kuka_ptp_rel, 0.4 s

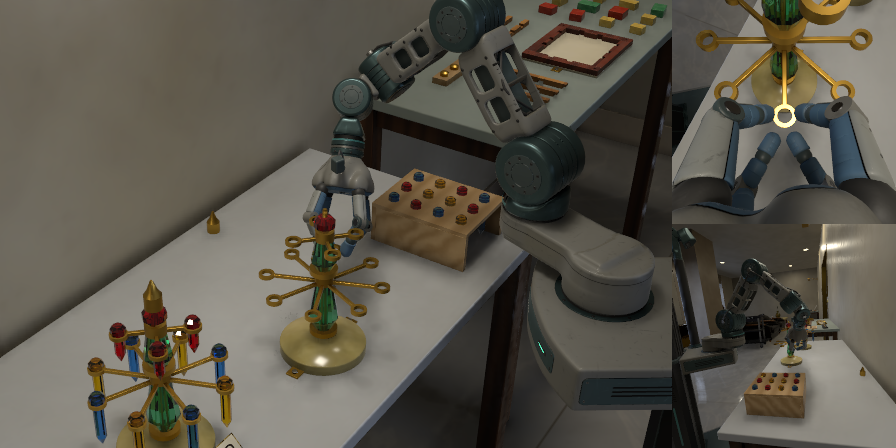R joints 54 -12 31 112 -46 46 47, 486 -185 136, 12 56 -82, 57 -72 -41, 26, tips 0 -28 158, 30 0 158, 0 18 153, -19 0 154. Torso joints 579. Base. Camera 561 1346 1142, -4 -85 -53, -100 4 2

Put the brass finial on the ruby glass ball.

GRIP(33.3)
SET_thumb({thumb_x 0.0, thumb_y -11.7, thumb_z 2.5})
SET_index({index_x 15.8, index_y 0.0, index_z 4.2})
SET_middle({middle_x 0.0, middle_y 4.9, middle_z 0.7})
SET_ring({ring_x -5.1, ring_y 0.0, ring_z 0.9})
